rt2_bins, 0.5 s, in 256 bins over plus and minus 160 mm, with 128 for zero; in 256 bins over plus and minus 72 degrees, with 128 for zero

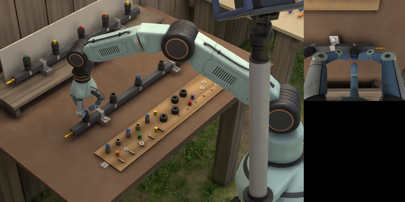R 566 280 892, 0 0 -100, 50 87 0, 24, tips 0 -20 132, 17 10 133, -17 10 132. Base. Camera -495 1148 2109, 49 -57 -65, -75 -66 2

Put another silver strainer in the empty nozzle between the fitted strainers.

0 81 139 139 128 128 128 213 128 128 128 128 128 128 128 128 128 128 128 128
